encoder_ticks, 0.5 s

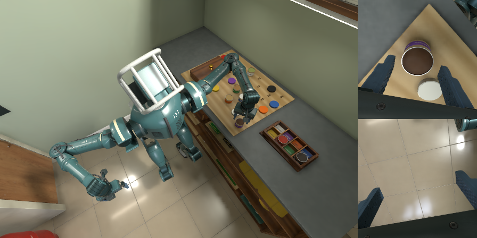R joints 95 111 -90 139 -88 95 -152, 230 -405 33, -1 -1 -100, 0 100 -1, 110. L joints 68 108 -57 132 103 -94 146, 258 413 81, 1 0 -100, -87 -49 0, 66. Torso joints 268. Base. Camera 535 -90 947, -48 19 -86, 50 86 -10
3130,3309,1028,3628,1050,3134,319,110,2820,3276,1396,3550,3216,983,3709,66,268,0,0,2048

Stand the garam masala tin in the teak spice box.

3131,3309,1028,3628,1050,3134,319,110,2794,3283,1351,3562,3176,1043,3708,36,268,0,0,2048
